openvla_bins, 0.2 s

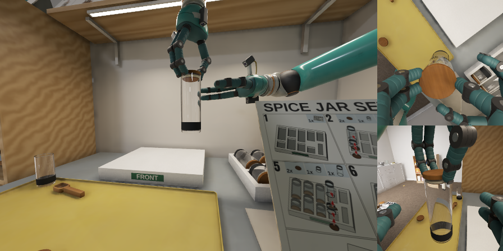R 60 -95 335, -98 12 -13, -14 -7 99, 112, tips 0 -65 145, 12 64 146, -12 64 146. L 8 -136 324, -3 100 7, 76 -3 65, 43, tips 0 28 144, 12 -32 147, -12 -32 146. Base. Camera 236, 0 -100 -8

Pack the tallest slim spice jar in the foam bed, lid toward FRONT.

127 130 128 128 128 128 220 128 132 128 128 124 128 128 124 128 128 128 128 128 128 128 56 128 128 128 128 128 128 128 128 128 128 128 128
